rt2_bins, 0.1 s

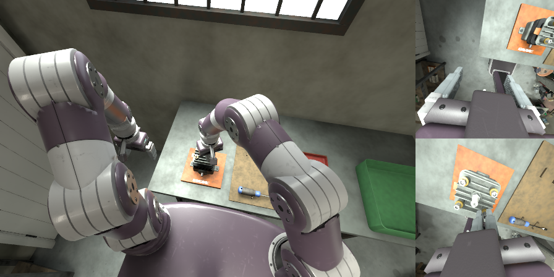R 396 89 978, 0 -1 -100, 52 -86 0, 9. L 300 333 1084, -1 0 -100, 0 -100 0, 94. Base. Camera 11 16 1722, 54 11 -84, 21 -98 0

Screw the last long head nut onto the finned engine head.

0 128 128 128 128 128 83 255 128 128 128 128 128 128 0 128 128 128
